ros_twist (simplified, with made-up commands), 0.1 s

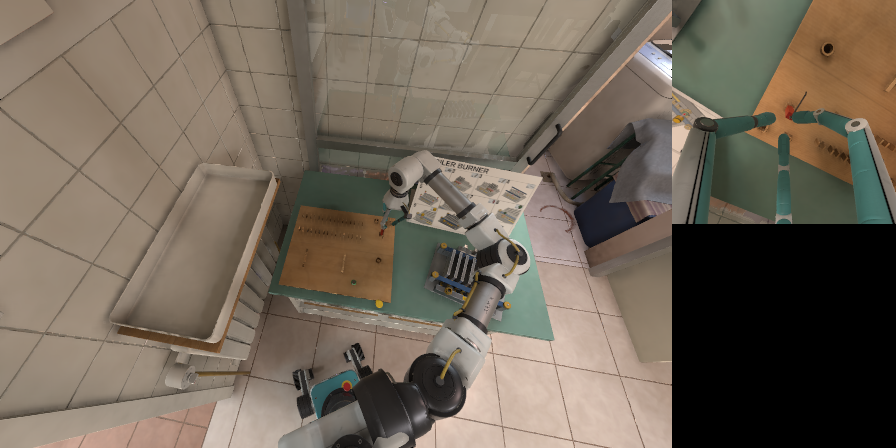R 564 -412 117, -1 0 -100, 52 85 -1, 25, tips 0 -19 200, 17 9 200, -16 9 199. Base. Camera 164 -34 987, 47 -18 -86, -36 -93 0

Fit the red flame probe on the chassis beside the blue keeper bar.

twist: {linear: {x: 0.002, y: 0.003, z: -0.054}, angular: {x: 0.00, y: 0.00, z: 0.00}}
gripper: {position: 0.024}
thumb: {thumb_x: 0.000, thumb_y: 0.000, thumb_z: 0.000}
index: {index_x: 0.000, index_y: 0.000, index_z: 0.000}
middle: {middle_x: 0.000, middle_y: 0.000, middle_z: 0.000}
cmd_vel: {linear: {x: 0.000, y: 0.000}, angular: {z: 0.00}}
